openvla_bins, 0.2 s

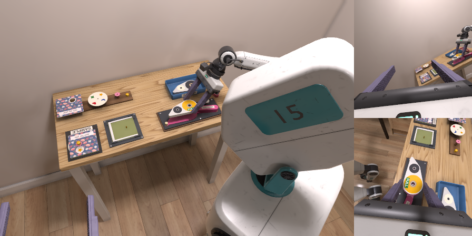R 60 -60 1063, -51 69 52, -41 -72 56, 69. L -234 165 450, -27 -70 66, 90 5 43, 128. Base. Camera 1667, 4 -62 -78

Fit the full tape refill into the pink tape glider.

127 131 132 128 128 128 125 128 128 128 128 128 128 255 128 128 128
